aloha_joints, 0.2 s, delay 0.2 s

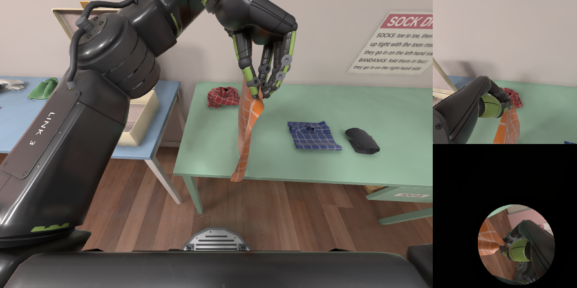R joints 159 -8 -136 83 147 -114 107, 338 -77 573, -41 -13 -90, 31 -95 0, 0, tips 15 44 125, 21 52 126, 5 49 125, -12 46 122, -28 49 110. L joints 110 -10 -74 35 63 -76 82, 668 -98 578, 22 -44 -87, -90 -44 -1, 0, tips 19 -43 125, 22 -54 127, 7 -44 124, -13 -47 121, -28 -49 110. Torso joints 397. Base. Head 0 52. Camera 98 0 720, 61 0 -79, 0 -100 0
[1.919, -0.177, -1.296, 0.615, 1.093, -1.333, 1.430, 0.00, 0.019, -0.043, 0.125, 0.022, -0.054, 0.127, 0.007, -0.044, 0.124, -0.013, -0.047, 0.121, -0.028, -0.049, 0.110, 2.778, -0.140, -2.376, 1.442, 2.564, -1.988, 1.867, 0.00, 0.015, 0.044, 0.125, 0.021, 0.052, 0.126, 0.005, 0.049, 0.125, -0.012, 0.046, 0.122, -0.028, 0.049, 0.110, 0.397, 0.000, 0.000, 0.000, 0.000, 0.907]

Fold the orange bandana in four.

[1.884, -0.084, -1.342, 0.762, 1.107, -1.320, 1.496, 0.00, 0.020, -0.076, 0.106, 0.019, -0.029, 0.115, 0.005, -0.039, 0.120, -0.013, -0.048, 0.122, -0.028, -0.050, 0.110, 2.749, -0.064, -2.210, 1.556, 2.450, -1.891, 1.991, 0.00, 0.019, 0.079, 0.106, 0.019, 0.030, 0.116, 0.005, 0.041, 0.120, -0.012, 0.047, 0.122, -0.028, 0.049, 0.110, 0.397, 0.000, 0.000, 0.000, 0.000, 0.907]
